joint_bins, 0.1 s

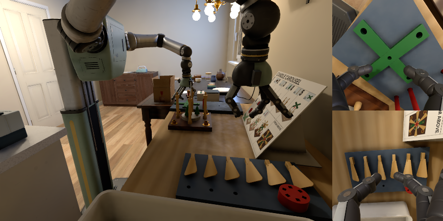R joints 119 49 -131 77 -71 29 128, 596 -409 203, 3 15 -99, 98 -20 0, 21, tips 0 -20 145, 23 100 132, 0 19 147, -23 99 132. L joints 97 51 -114 107 -70 -1 -6, 488 284 69, 0 -1 -100, 88 48 -1, 54, tips 0 38 137, 23 -102 129, 0 -34 135, -23 -102 129. Torso joints 742. Base. Camera 389 -868 371, -4 95 -32, 100 3 -5

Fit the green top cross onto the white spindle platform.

128 128 128 128 128 128 128 43 128 128 128 128 128 128 128 128 128 128 128 128 125 127 127 126 130 127 127 112 128 128 128 128 128 128 128 128 129 128 128 128 128 128 128 128
